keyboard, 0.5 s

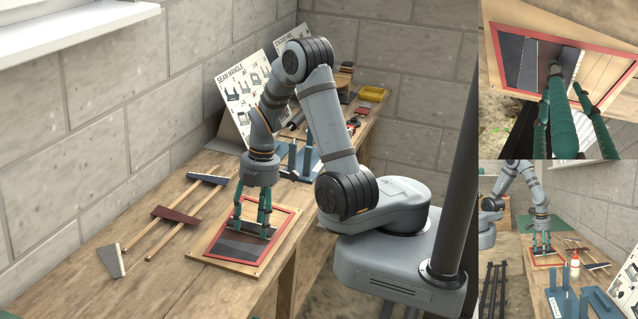R 64 819 1239, -5 100 -6, -58 2 82, 70. Base. Camera 855, 1 45 89, 100 -3 0

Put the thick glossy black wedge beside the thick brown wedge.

> f5 x6
